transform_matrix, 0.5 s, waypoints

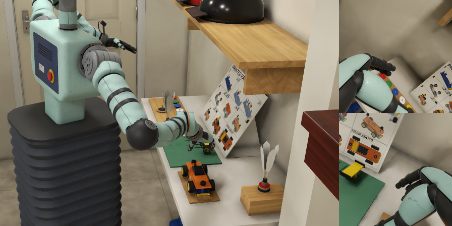R 365 -352 901, 13 41 -90, 91 -41 -6, 50, tips 12 -3 105, 12 82 105, 5 37 62. L 428 297 1106, 35 -90 -26, -84 -42 34, 81, tips 13 10 103, 18 -89 104, 3 -89 105. Base. Camera -619 -1516 1747, 53 74 -42, 82 -57 3
right matrix: 0.389 0.912 0.128 0.365 0.816 -0.405 0.412 -0.352 0.428 -0.056 -0.902 0.901; gripper: 0.050; thumb: 0.012 -0.003 0.105; index: 0.012 0.082 0.105; middle: 0.005 0.037 0.062
left matrix: 0.412 -0.840 0.352 0.428 -0.096 -0.424 -0.900 0.297 0.906 0.337 -0.256 1.106; gripper: 0.081; thumb: 0.013 0.010 0.103; index: 0.018 -0.089 0.104; middle: 0.003 -0.089 0.105
base: 0.000 0.000 0.000

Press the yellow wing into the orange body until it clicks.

right matrix: 0.368 0.914 0.169 0.449 0.827 -0.405 0.389 -0.295 0.424 -0.004 -0.906 0.889; gripper: 0.051
left matrix: 0.412 -0.841 0.351 0.428 -0.096 -0.424 -0.901 0.297 0.906 0.337 -0.255 1.106
